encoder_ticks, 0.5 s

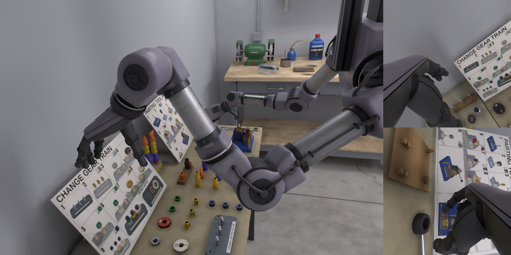R joints 22 28 65 54 -37 -86, 639 -506 58, 54 -40 -74, 67 73 10, 33, tips 15 14 124, 23 79 125, 5 44 74, -11 40 66, -27 38 59. L joints 54 27 96 28 -113 3, 593 425 437, 0 0 -100, -100 0 0, 96, tips 15 12 123, 26 -105 124, 5 -106 125, -16 -106 122, -40 -102 103. Torso joints 649. Base. Camera 272 868 759, 28 -85 -45, -96 -28 -8
2303,2367,2783,2665,1624,1069,33,15,14,124,23,79,125,5,44,74,-11,40,66,-27,38,59,2664,2354,3144,2366,766,2083,96,15,12,123,26,-105,124,5,-106,125,-16,-106,122,-40,-102,103,649,0,0,2048

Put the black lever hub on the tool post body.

2330,2352,2685,2734,1662,960,33,14,13,124,24,79,125,5,44,73,-11,40,65,-27,38,59,2663,2355,3144,2367,766,2083,96,15,12,123,26,-105,124,5,-106,125,-16,-106,122,-40,-102,103,649,0,0,2048
